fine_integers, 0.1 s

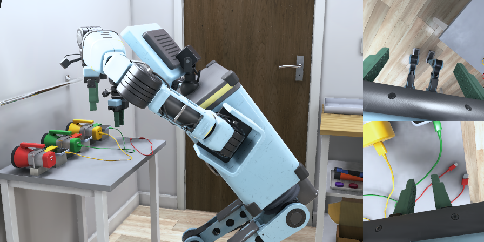R 428 -510 95, 1 -1 -100, -50 -87 0, 27. L 491 106 322, 0 0 -100, 0 -100 0, 110. Base. Camera 381 1585 621, -11 -96 -24, -99 12 -1
42833,-51043,9456,30309,-8125,170,2702,49132,10599,32216,31409,7,9,11000,0,0,0

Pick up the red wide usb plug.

38574,-52927,9303,30145,-8650,37,2703,49127,10599,32216,31414,9,12,11000,5,6,2
